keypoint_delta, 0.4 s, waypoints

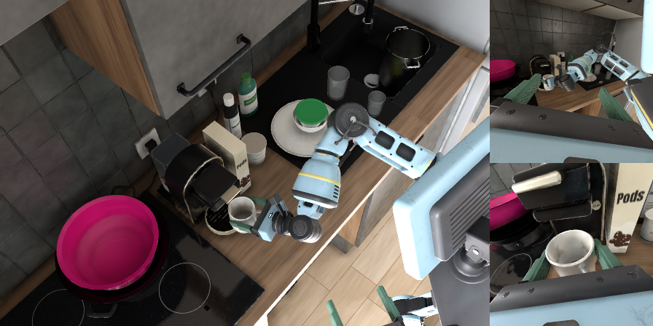R -103 1278 662, -84 31 45, 47 1 88, 77. L 161 1072 334, -31 7 95, 94 17 29, 110. Camera 1391, -6 84 54, 100 7 0

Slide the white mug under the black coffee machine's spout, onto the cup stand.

R446504530505500507495500490 L500500500
